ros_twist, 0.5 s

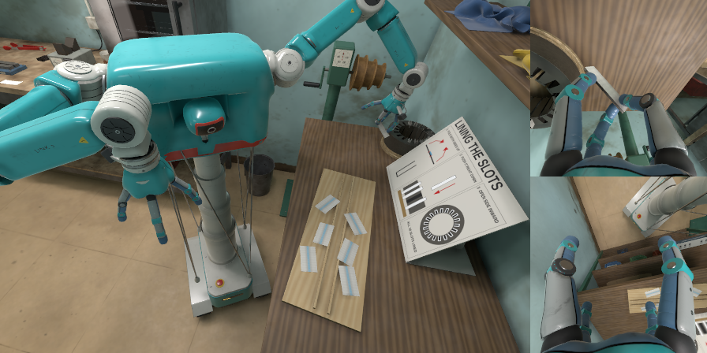R 401 -124 1185, 0 0 -100, 0 100 0, 126, tips 0 -73 123, 72 0 123, 0 72 123, -72 0 123. L 69 691 1042, -22 -11 -97, 44 -90 0, 4, tips 0 10 122, 49 0 128, 0 -8 121, -86 0 116. Base. Camera 767 -35 1605, -66 24 -71, 31 95 3

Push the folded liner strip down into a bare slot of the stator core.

right_twist: {linear: {x: 0.000, y: 0.000, z: 0.000}, angular: {x: 0.00, y: 0.00, z: 0.00}}
right_gripper: {position: 0.126}
right_thumb: {thumb_x: 0.000, thumb_y: 0.000, thumb_z: 0.000}
right_index: {index_x: 0.000, index_y: 0.000, index_z: 0.000}
right_middle: {middle_x: 0.000, middle_y: 0.000, middle_z: 0.000}
right_ring: {ring_x: 0.000, ring_y: 0.000, ring_z: 0.000}
left_twist: {linear: {x: -0.115, y: 0.067, z: -0.027}, angular: {x: -0.04, y: 0.08, z: 0.75}}
left_gripper: {position: 0.002}
left_thumb: {thumb_x: 0.000, thumb_y: 0.000, thumb_z: 0.000}
left_index: {index_x: -0.013, index_y: 0.000, index_z: 0.001}
left_middle: {middle_x: 0.000, middle_y: 0.000, middle_z: 0.000}
left_ring: {ring_x: 0.000, ring_y: 0.000, ring_z: 0.000}
cmd_vel: {linear: {x: 0.000, y: 0.000}, angular: {z: 0.000}}
